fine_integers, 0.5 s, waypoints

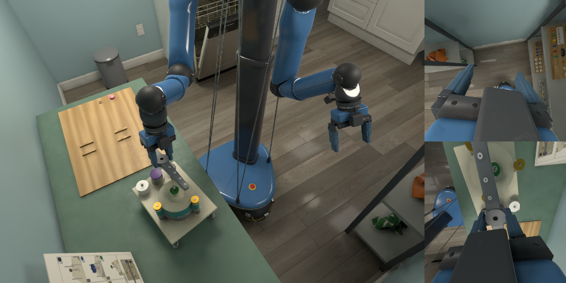R 595 -10 233, 16 6 -99, 92 -38 13, 43. L 254 497 237, 24 40 -88, 66 -73 -15, 94. Base. Camera 936 401 930, -53 -34 -78, -50 87 -4
59529,-987,23299,25585,17251,2580,4326,25426,49675,23734,-26187,-9558,-5429,9400,0,0,0

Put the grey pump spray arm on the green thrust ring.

64504,6513,23391,25776,17884,106,3232,25436,49692,23715,-26194,-9559,-5426,9400,9,-8,-3
